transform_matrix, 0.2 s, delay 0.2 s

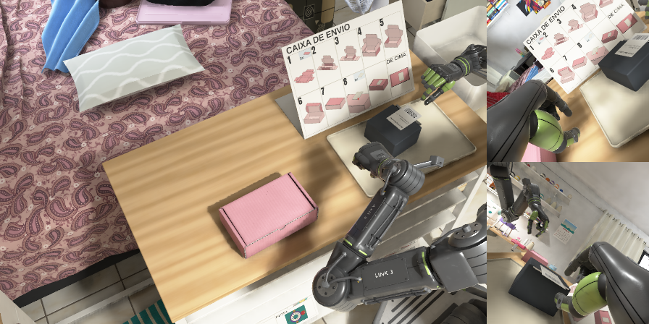R 490 -241 97, 5 82 -57, 2 57 82, 18, tips 15 23 124, 15 70 125, 6 43 74, -10 40 66, -22 39 60. L 401 104 154, 22 -8 -97, -92 31 -24, 10, tips 16 -29 124, 15 -65 125, 6 -44 74, -10 -40 66, -21 -39 59. Base. Camera -71 831 1347, 48 -33 -81, -62 -78 -5
right matrix: -0.998 0.022 0.053 0.490 0.056 0.567 0.822 -0.241 -0.012 0.823 -0.567 0.097; gripper: 0.018; thumb: 0.015 0.023 0.124; index: 0.015 0.070 0.125; middle: 0.006 0.043 0.074; ring: -0.010 0.040 0.066; little: -0.022 0.039 0.060
left matrix: -0.322 -0.920 0.223 0.401 -0.947 0.312 -0.076 0.104 0.000 -0.235 -0.972 0.154; gripper: 0.010; thumb: 0.016 -0.029 0.124; index: 0.015 -0.065 0.125; middle: 0.006 -0.044 0.074; ring: -0.010 -0.040 0.066; little: -0.021 -0.039 0.059
base: 0.000 0.000 0.000

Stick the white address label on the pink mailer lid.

right matrix: -0.998 0.018 0.052 0.490 0.053 0.554 0.831 -0.239 -0.014 0.833 -0.554 0.091; index: 0.015 0.069 0.125; middle: 0.007 0.043 0.074; ring: -0.010 0.040 0.067; little: -0.021 0.039 0.060
left matrix: -0.322 -0.920 0.223 0.401 -0.947 0.312 -0.076 0.104 0.000 -0.236 -0.972 0.154; thumb: 0.015 -0.029 0.124; index: 0.015 -0.064 0.125
